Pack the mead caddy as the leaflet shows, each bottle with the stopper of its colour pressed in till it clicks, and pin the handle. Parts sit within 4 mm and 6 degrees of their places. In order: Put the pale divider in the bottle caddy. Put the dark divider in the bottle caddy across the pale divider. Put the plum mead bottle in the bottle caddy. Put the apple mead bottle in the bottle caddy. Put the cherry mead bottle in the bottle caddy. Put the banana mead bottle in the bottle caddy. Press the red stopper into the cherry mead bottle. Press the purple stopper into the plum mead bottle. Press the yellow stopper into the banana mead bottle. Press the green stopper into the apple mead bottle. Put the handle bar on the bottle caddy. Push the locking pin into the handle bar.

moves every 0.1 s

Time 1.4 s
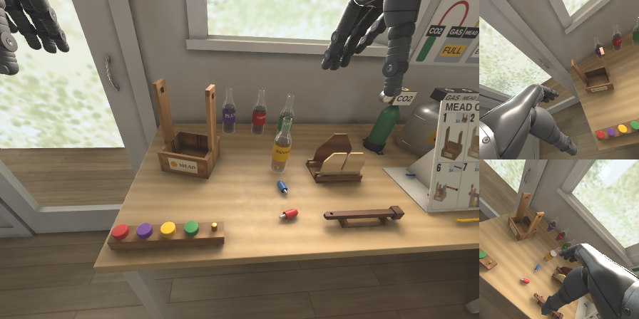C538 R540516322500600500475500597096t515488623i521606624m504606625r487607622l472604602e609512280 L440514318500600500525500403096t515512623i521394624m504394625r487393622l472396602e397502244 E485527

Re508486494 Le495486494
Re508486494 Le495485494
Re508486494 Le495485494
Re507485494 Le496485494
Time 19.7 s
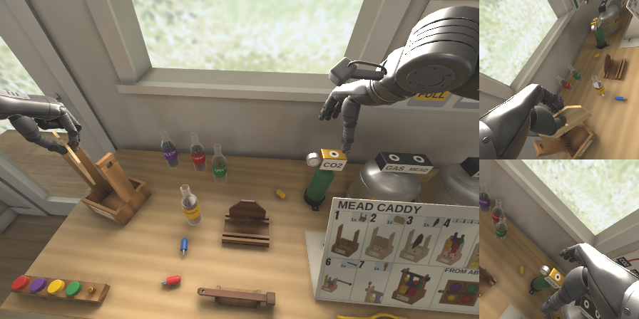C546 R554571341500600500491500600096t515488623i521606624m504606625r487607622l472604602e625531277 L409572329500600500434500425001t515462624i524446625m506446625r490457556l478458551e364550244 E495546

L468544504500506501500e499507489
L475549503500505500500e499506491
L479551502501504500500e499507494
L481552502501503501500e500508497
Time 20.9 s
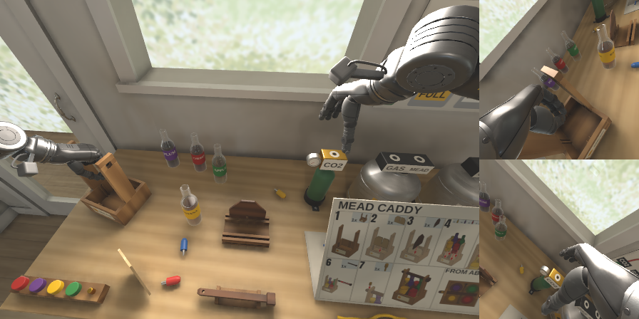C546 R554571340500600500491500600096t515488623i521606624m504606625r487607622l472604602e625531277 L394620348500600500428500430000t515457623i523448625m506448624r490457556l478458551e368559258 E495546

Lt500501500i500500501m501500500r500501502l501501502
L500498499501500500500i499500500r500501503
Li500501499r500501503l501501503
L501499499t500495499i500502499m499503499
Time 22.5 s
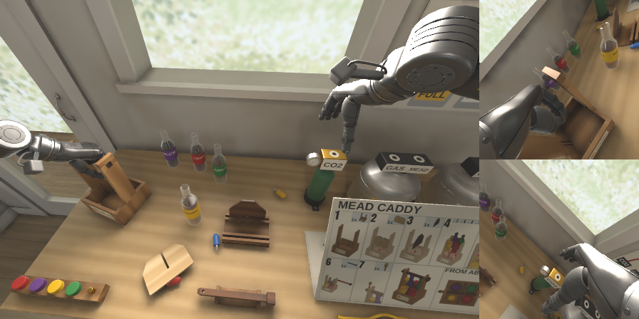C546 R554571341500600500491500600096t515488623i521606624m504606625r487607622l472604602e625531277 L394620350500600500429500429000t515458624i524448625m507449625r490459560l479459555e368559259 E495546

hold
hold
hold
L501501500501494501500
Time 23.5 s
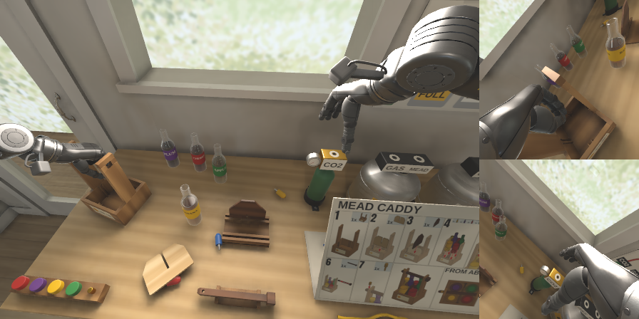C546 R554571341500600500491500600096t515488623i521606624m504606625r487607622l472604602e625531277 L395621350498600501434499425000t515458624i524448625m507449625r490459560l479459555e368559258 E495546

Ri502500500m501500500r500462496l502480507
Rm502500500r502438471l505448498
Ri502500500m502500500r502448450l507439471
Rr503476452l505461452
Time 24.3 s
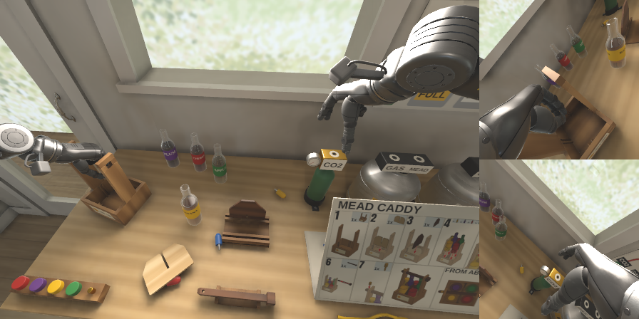C546 R554571341500600500491500600096t515488623i524605624m506606625r490540567l478538562e625531277 L395621350498600501434499425000t515458624i524448625m507449625r490458560l479459555e368559258 E495546

Rt500511501i500486501m500489500 L501468499t500507501i500494501m500493501r500500502l500500502
Rt500511501i500487500m500488500 L501451500t500514501i502487501m500485501r500501505l500500503
Rt500513500i500489500m500488500 L501446500t500515501i500486500m500485500l500500502
Rt500512500i500488500m500488500 L500448499r500501503l500500502
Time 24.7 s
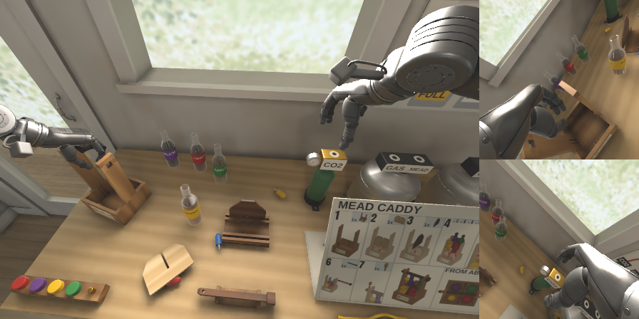C546 R554571341500600500491500600078t515499624i524590625m506594625r490540567l478539560e625531277 L395608350498600501434500425014t515468624i525439626m506438626r490459564l479459557e367555257 E495546

Rt500512500i500488500m500488500 L500449499
Rt500512500i500488500m500488500 L500457499l500501501e502486503
Rt500511500i500488500m500488500 L501468499
Rt500510500i500488500m500488500 L501481499l500501501
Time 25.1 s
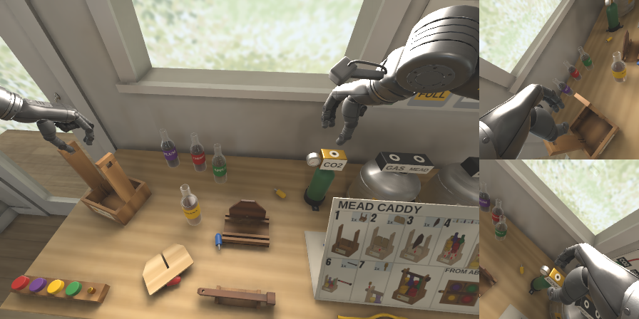C546 R554570340500600500491500600044t515516624i524573626m506577625r490540567l478539560e625531277 L395588350498600501434500425028t515475624i524432625m506432625r490460566l479460559e368550257 E495546

Rt500509500i500494500m500488500 L501491500
Rt500510500i500495500m500495500
Rt500503500m500495500
Rt500504500
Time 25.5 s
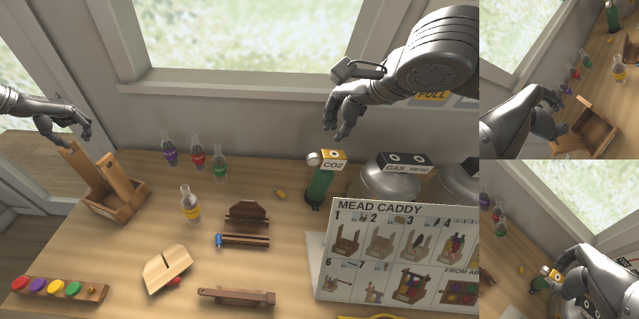C546 R554570341500600500491500600024t515527625i524565626m506566626r490540567l478539560e625531277 L395586350498600501434499425028t515475624i524432625m506432625r490460566l478461559e368549258 E495546

Rt500503499i499498499m500497499r500500499
Rt501510498i499495499m500495498r500500498l501500498
R501499498t500501500i500499500m500499500r499500500l501500500
Ri500502501m500502501r500500501
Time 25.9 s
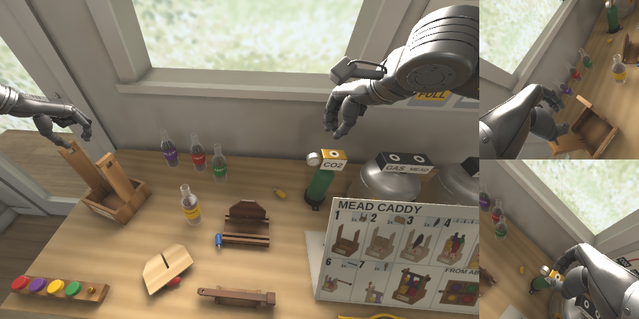C546 R554570340500600500491500600014t516533623i523561625m506562624r490540565l479539559e625531277 L395586350498600501434499425028t515475624i524432625m506432625r490460566l478461559e368549258 E495546

Rr500500501l500500501
R501498499i500502500
hold
R501499499
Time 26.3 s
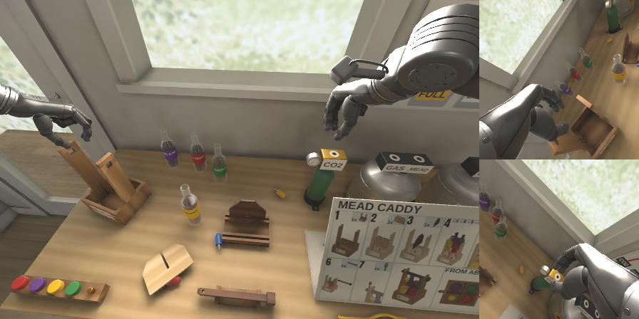C546 R554570340500600500491500600020t515529624i523564625m506565625r490540566l479539560e625531277 L395586350498600501434499425028t515475624i524432625m506432625r490460566l478461559e368549258 E495546

hold
B496505502
B488513506
B479523511
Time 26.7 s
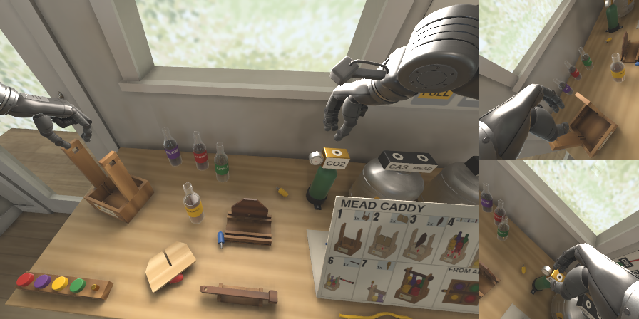C546 R554571340499600499491501600020t515529624i523564625m506565625r490540566l479539560e624531275 L394586350497600500434499425028t515475624i524432625m506432625r490460566l478461559e366549256 E495546

B471531515
B465538518
B460544520
B457547522
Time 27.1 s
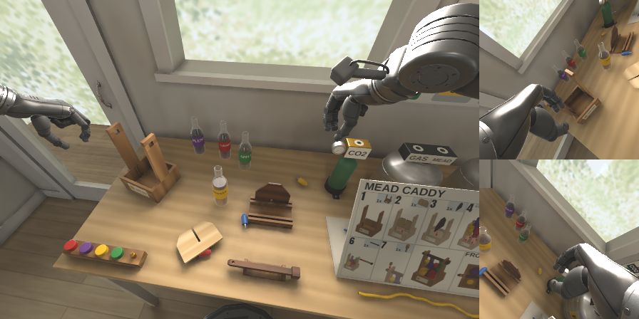C546 R554570340500600500491500600020t515529624i523564625m506565625r490540566l479539560e628531278 L394585350498600501434500425028t515475624i524432625m506432625r490460566l478461559e370549261 E495546

B455549523
B455548524
B457546522
B461542520
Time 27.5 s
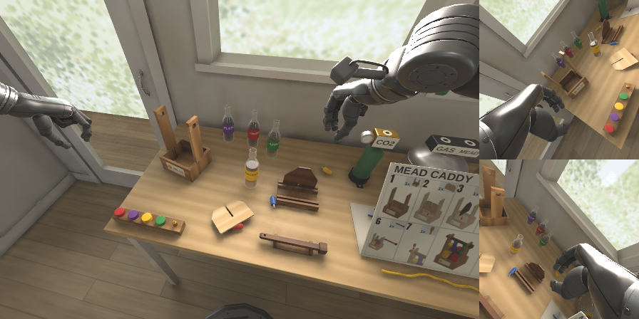C546 R554570340500600500491500600020t515529624i523564625m506565625r490540566l479539560e628531279 L395586350498600501434500425028t515475624i524432625m506432625r490460566l478461559e371549262 E495546

B467536517
B474528514
B482520509
B491511505
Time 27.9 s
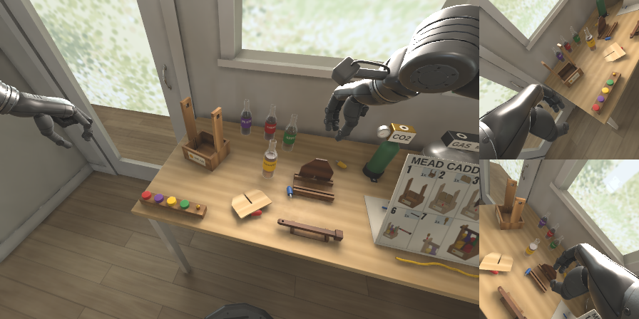C546 R555570341500600500491500600020t515529624i523564625m506565625r490540566l479539560e628531278 L396585351498600501434500425028t515475624i524432625m506432625r490460566l478461559e370549260 E495546

L503500503
hold
hold
hold
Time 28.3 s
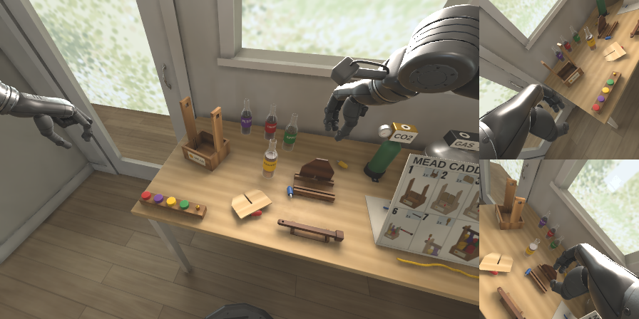C546 R554571340500600499491500600020t515529624i523564625m506565625r490540566l479539560e625531276 L395586350498600501434499425028t515475624i524432625m506432625r490460566l478461559e367549257 E495546

hold
hold
hold
hold
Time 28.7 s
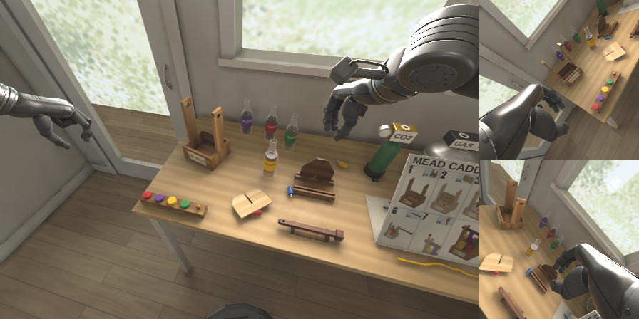C546 R554570340500600500491500600020t515529624i523564625m506565625r490540566l479539560e626531277 L395586350498600501434500425028t515475624i524432625m506432625r490460566l478461559e368549258 E495546

hold
hold
R500500498499500501500
R498503496497501502500
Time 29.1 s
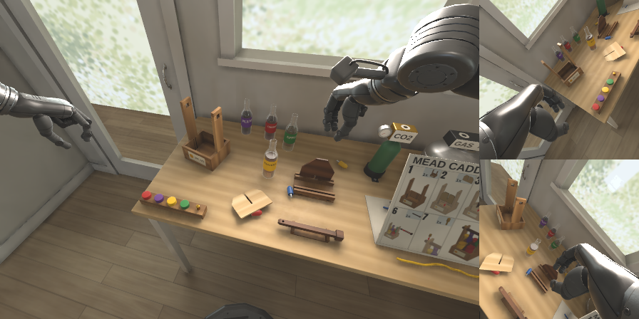C546 R554570340499600499491501600020t515529624i523564625m506565625r490540566l479539560e625531277 L395586350498600501434499425028t515475624i524432625m506432625r490460566l478461559e368549258 E495546

R496508494495501503500
R493513491492502505500
R491516488489502507500
R488519485486504508500
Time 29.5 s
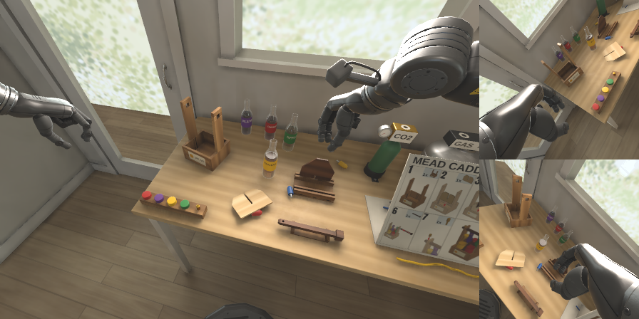C546 R551575336493599489493511599020t515529624i523564625m506565625r490540566l479539560e625532278 L395586350498600501434499425028t515475624i524432625m506432625r490460566l478461559e368549258 E495546

R486522481483505510500e499512508
R484524478481506511500e499514508
R482525474478507512500e499515508
R480524471475508513500e498516509
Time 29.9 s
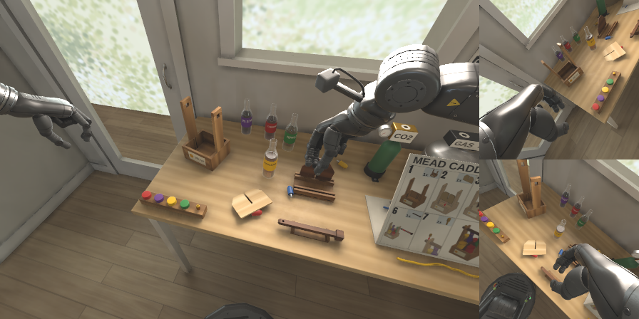C546 R543585327477590464498536593020t515529624i523564625m506565625r490540566l479539560e624537281 L395586350498600501434499425028t515475624i524432625m506432625r490460566l478461559e368549258 E495546

R478522467471509513500e499518509
R477520465468511513500e499517508
R477516464466513513500e497520508
R476511462463514513500e499523506
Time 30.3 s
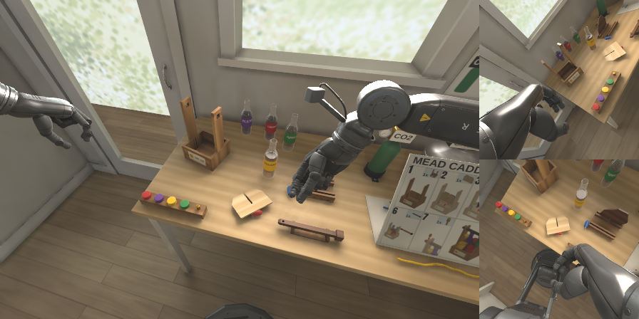C546 R532592310451556433501577564020t515529624i523564625m506565625r490540566l479539560e624544285 L395586350498600501434499425028t515475624i524432625m506432625r490460566l478461559e368549258 E495546

R476507463461515512500e499524505
R476502465458516511500e498525504
R477498469455516509500e499527503
R478493473453516508500e499530501
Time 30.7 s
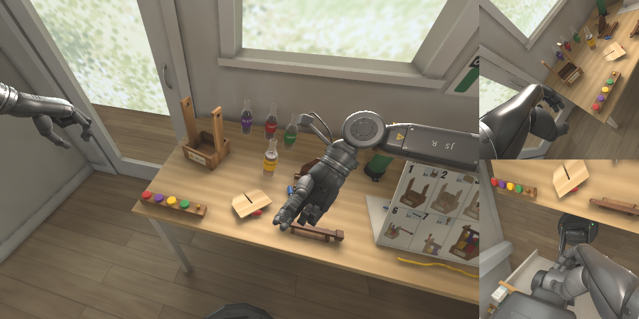C546 R522592298433511427497598517020t515529624i523564625m506565625r490540566l479539560e623554287 L395586350498600501434499425028t515475624i524432625m506432625r490460566l478461559e368549258 E495546

R480490479451516507500e498532499
R483488485449516506500e499531496
R486487492447515505500e500530493
R488488500446514504500e499532491
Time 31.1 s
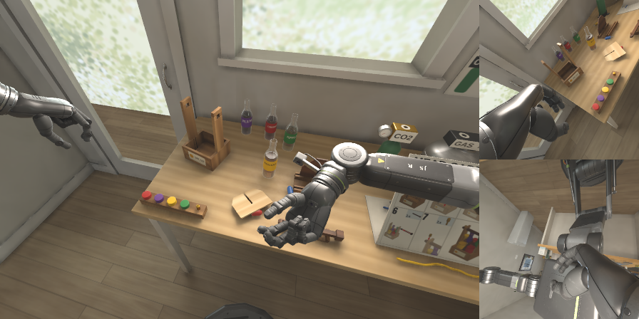C546 R514585293420461455486585450020t515529624i523564625m506565625r490540566l479539560e623567286 L395586350498600501434499425028t515475624i524432625m506432625r490460566l478461559e368549258 E495546

R491490507445512504500e498532490
R492492514445511507500e497532489
R493493521447511510500e496533488
R493495526451511512500e494532489
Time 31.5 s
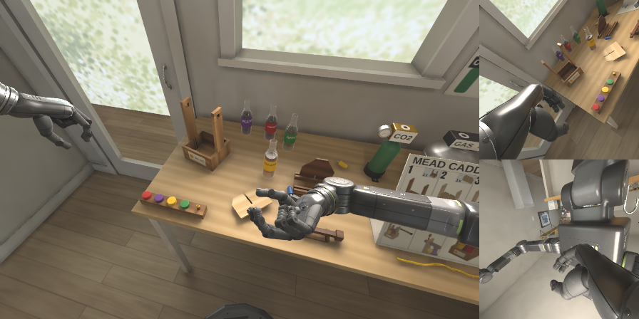C546 R509581302423439516467518407020t515529624i523564625m506565625r490540566l479539560e621580282 L395586350498600501434499425028t515475624i524432625m506432625r490460566l478461559e368549258 E495546

R494499531454511513500e492531490
R496505533457511513500e491530489
R498513534458511512500
R500522532459511511500
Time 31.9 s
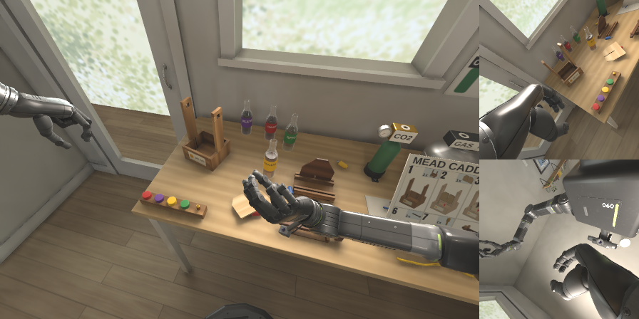C546 R508585318438452562456456422020t515529624i523564625m506565625r490540566l479539560e618592277 L395586350498600501434499425028t515475624i524432625m506432625r490460566l478461559e368549258 E495546

R502529529460510510500
R503535525461509509500
R503539520463508509500
R503542515465508508500
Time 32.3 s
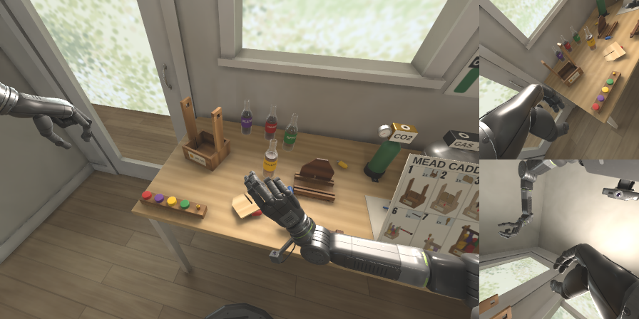C546 R509599328450481585457421457020t515529624i523564625m506565625r490540566l479539560e614602271 L395586350498600501434499425028t515475624i524432625m506432625r490460566l478461559e368549258 E495546

R504545510466507507500
R503545505468506507500
R503543501470505507500
R502540497473504507500
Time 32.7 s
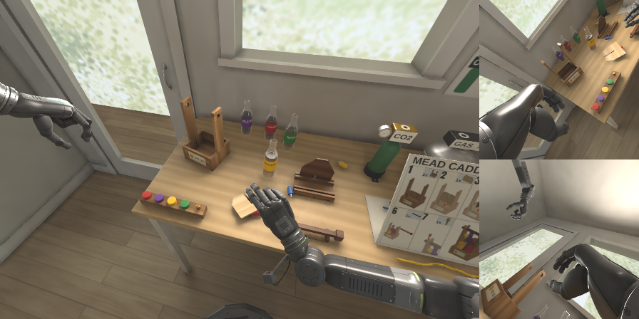C546 R511621331458521588465406506020t515529624i523564625m506565625r490540566l479539560e611609263 L395586350498600501434499425028t515475624i524432625m506432625r490460566l478461559e368549258 E495546

R502537495476504506500
R501533493479503505500
R501529492482503504500
R501524492485502504500
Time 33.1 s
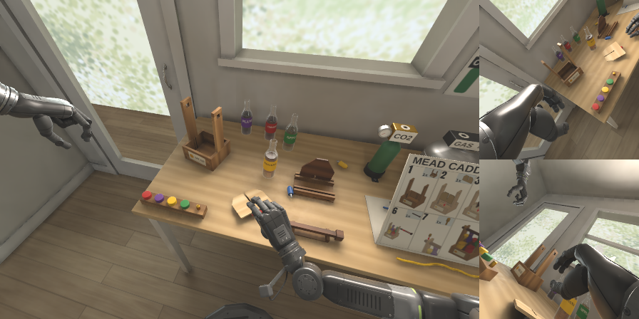C546 R511634328459540582472409531020t515529624i523564625m506565625r490540566l479539560e609613257 L395586350498600501434500425028t515475624i524432625m506432625r490460566l478461559e368549258 E495546

R501519493488502503500e497506489
R501513495491501502500e498505491
R501508497495501501500e498503494
R501503498
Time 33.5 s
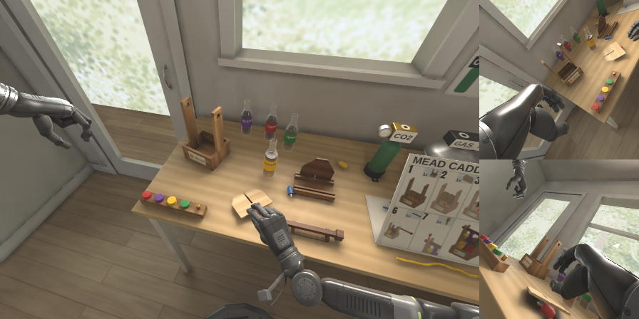C546 R511640326459550576476413544020t515529624i523564625m506565625r490540566l479539560e608615254 L395586350498600501434500425028t515475624i524432625m506432625r490460566l478461559e368549258 E495546

R501501499499500500500
R501500500
hold
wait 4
R501499501
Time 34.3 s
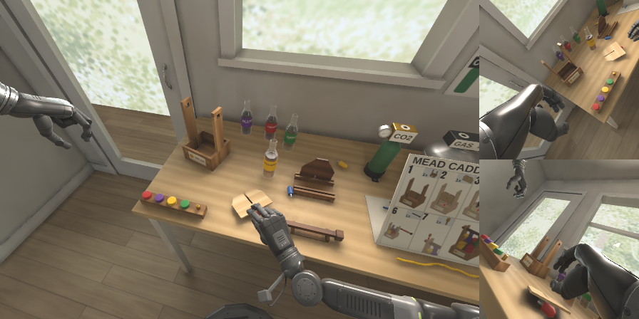C546 R511641326459550576476414544020t515529624i523564625m506565625r490540566l479539560e608615254 L395586350498600501434500425028t515475624i524432625m506432625r490460566l478461559e368549258 E495546

hold
hold
hold
R500511501
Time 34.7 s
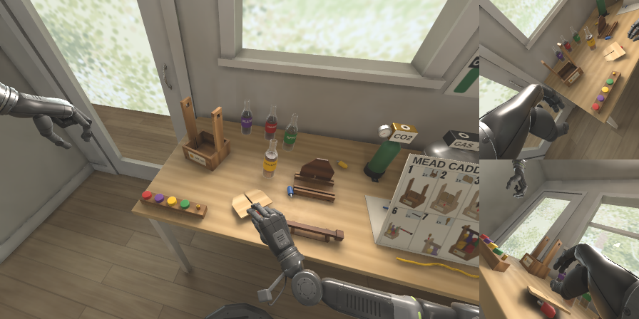C546 R511641326459550576476414544020t515529624i523564625m506565625r490540566l479539560e608615254 L395586350498600501434500425028t515475624i524432625m506432625r490460566l478461559e368549258 E495546

R499522502
R498528503
R499525504
R500520503
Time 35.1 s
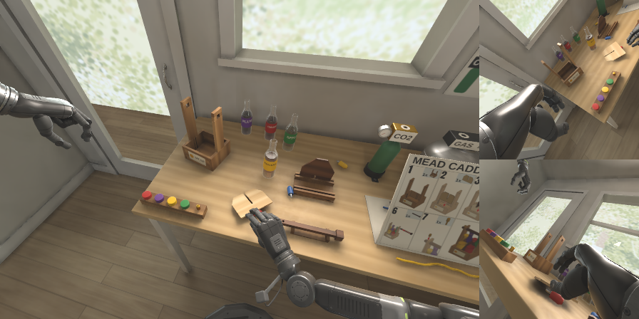C546 R510650327459550576476413544020t515529624i523564625m506565625r490540566l479539560e604618254 L395586350498600501434500425028t515475624i524432625m506432625r490460566l478461559e368549258 E495546

R500514502
R500508500
hold
hold
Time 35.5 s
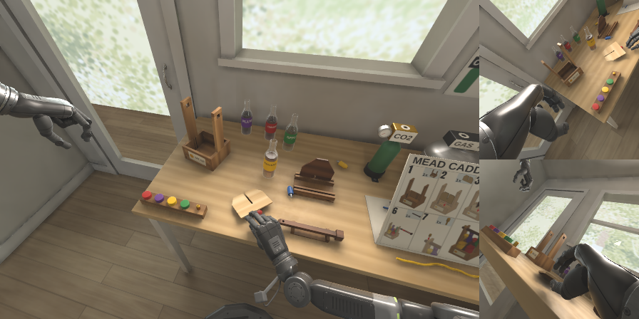C546 R510655328459550576476414544020t515529624i523564625m506565625r490540566l479539560e603619255 L395586350498600501434500425028t515475624i524432625m506432625r490460566l478461559e368549258 E495546

R501499500
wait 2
R496502507
R491504514
R490504517
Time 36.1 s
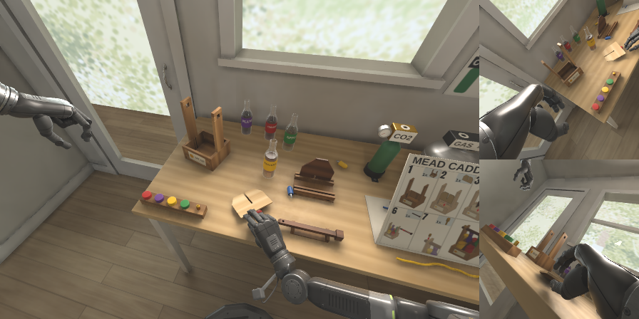C546 R509655329459550576476414544020t515529624i523564625m506565625r490540566l479539560e600620256 L395586350498600501434500425028t515475624i524432625m506432625r490460566l478461559e368549258 E495546

R492503515
R494503513
R495502511
R497501507
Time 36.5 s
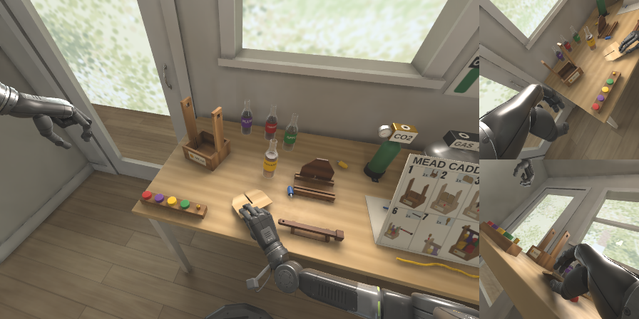C546 R505657335459550576476414544020t515529624i523564625m506565625r490540566l479539560e596622259 L395586350498600501434500425028t515475624i524432625m506432625r490460566l478461559e368549258 E495546

R499500502
hold
Rt500503500i500498500m500497500
Rt500505500i500495500m500495500
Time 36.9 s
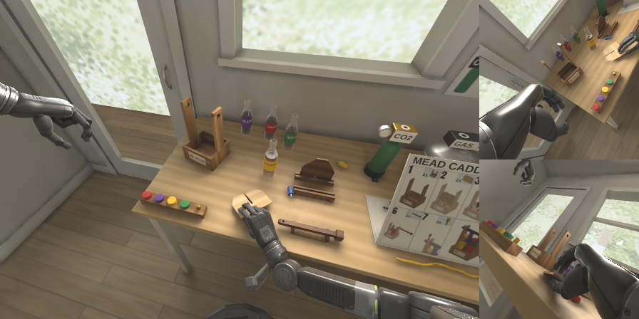C546 R505657337459550576476414544018t515530624i523563625m506563626r490540566l479539560e596622260 L395586350498600501434499425028t515475624i524432625m506432625r490460566l478461559e368549258 E495546

Rt500505500m500495500
Rt500504500i500495500m500495500
Rt500504500i500495500m500495500
Rt500504500i500495500m500495500
